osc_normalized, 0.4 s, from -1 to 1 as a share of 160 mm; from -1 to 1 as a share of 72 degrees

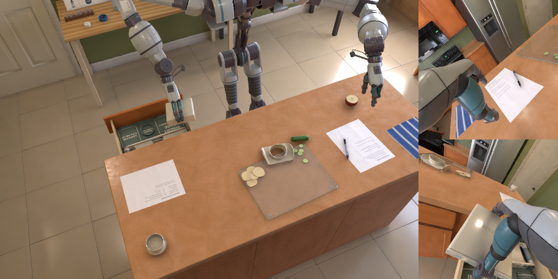R 264 -526 223, 17 10 -98, 96 -24 14, 119, tips 21 -27 144, 30 142 145, 6 142 146. L 704 342 375, 17 -5 -98, -95 25 -17, 58, tips 21 -5 153, 21 -111 154, 8 -54 93. Base. Camera 1580 -795 1681, -58 19 -79, 37 93 -5

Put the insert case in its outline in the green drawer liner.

[-0.327, -0.099, -0.207, -0.003, -0.011, 0.077, -0.99, 0.000, 0.000, 0.000, 0.000, 0.000, 0.000, 0.000, 0.000, 0.000, 0.000, 0.000, 0.000, 0.000, 0.000, 0.000, 0.03, 0.000, 0.000, 0.000, 0.000, 0.000, 0.000, 0.000, 0.000, 0.000, 0.000, 0.000, 0.000]
